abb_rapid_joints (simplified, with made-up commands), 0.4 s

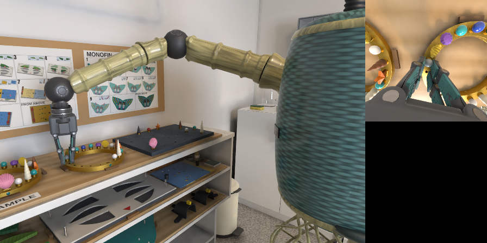R joints 110 15 54 76 118 67 99, 878 -11 870, 1 0 -100, -76 -65 0, 16. Torso joints 566. Base. Camera 332 661 1162, 19 -96 -21, -98 -20 0
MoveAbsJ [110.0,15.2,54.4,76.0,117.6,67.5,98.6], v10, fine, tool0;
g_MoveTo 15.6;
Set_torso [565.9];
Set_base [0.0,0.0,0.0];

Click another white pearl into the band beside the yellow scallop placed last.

MoveAbsJ [109.8,15.1,54.4,75.8,117.9,67.8,98.5], v10, fine, tool0;
g_MoveTo 35.2;
Set_base [0.0,0.1,0.0];
